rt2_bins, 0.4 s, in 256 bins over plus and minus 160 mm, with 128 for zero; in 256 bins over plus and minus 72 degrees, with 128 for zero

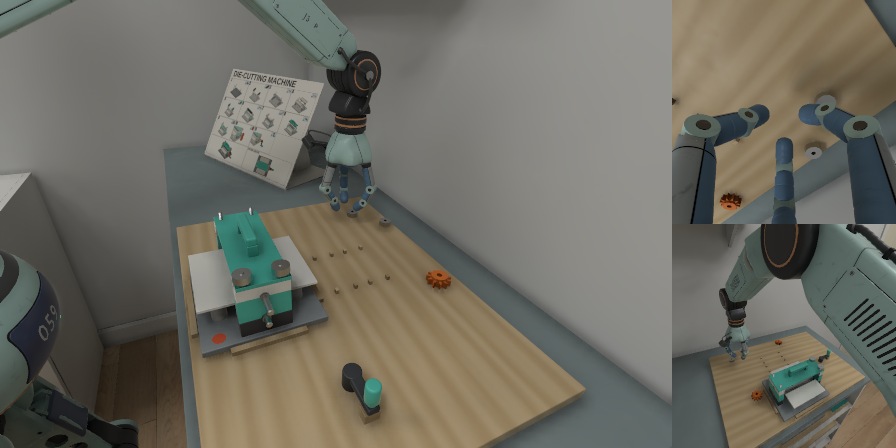R 611 92 917, -1 0 -100, 98 20 -1, 32, tips 0 -24 146, 21 12 147, -21 12 147. Base. Camera 308 -504 1237, 37 79 -49, 91 -41 3

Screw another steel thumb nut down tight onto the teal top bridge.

0 152 150 116 128 128 166 197 128 128 128 128 128 128 128 128 128 128 128 128
